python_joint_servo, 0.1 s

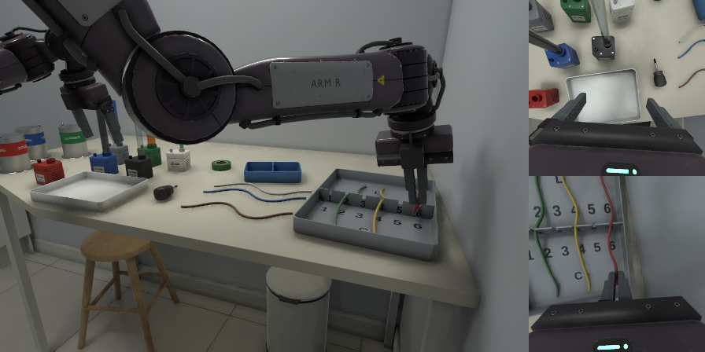R joints 25 23 25 63 -31 -77 -5, 570 -537 909, 23 -17 -96, 6 -98 19, 5. L joints -7 -1 -8 122 -19 -102 26, 431 150 972, 24 0 -97, 0 -100 0, 110. Torso joints 843. Camera -18 -581 1123, 81 49 -32, 52 -85 0
right.servo_j([0.438, 0.397, 0.430, 1.101, -0.536, -1.346, -0.082])
right.gripper.move(0.005)
left.servo_j([-0.123, -0.023, -0.138, 2.125, -0.339, -1.777, 0.451])
left.gripper.move(0.110)
torso.move(0.843)

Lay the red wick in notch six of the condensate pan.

right.servo_j([0.427, 0.406, 0.411, 1.028, -0.524, -1.335, -0.091])
right.gripper.move(0.000)
left.servo_j([-0.123, -0.023, -0.138, 2.124, -0.339, -1.777, 0.450])
